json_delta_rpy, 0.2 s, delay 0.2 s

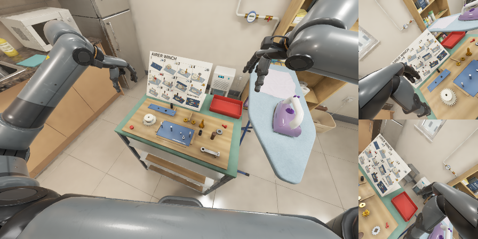R 541 -239 353, 0 0 -100, 100 0 0, 96, tips 17 -13 122, 29 106 123, 6 107 125, -18 107 121. L 547 272 296, 0 0 -100, -88 47 1, 72, tips 17 -3 125, 28 -91 125, 6 -92 125, -13 -40 67. Camera 124 6 613, 61 5 -79, 8 -100 0

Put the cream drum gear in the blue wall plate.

{"left": {"position": {"x": 2.2, "y": -10.4, "z": -45.3}, "rotation": {"roll": 0.0, "pitch": 0.1, "yaw": -19.1}, "grip": 0.70, "thumb": {"thumb_x": -0.1, "thumb_y": -2.0, "thumb_z": -0.6}, "middle": {"middle_x": 0.0, "middle_y": -1.4, "middle_z": 0.4}}}
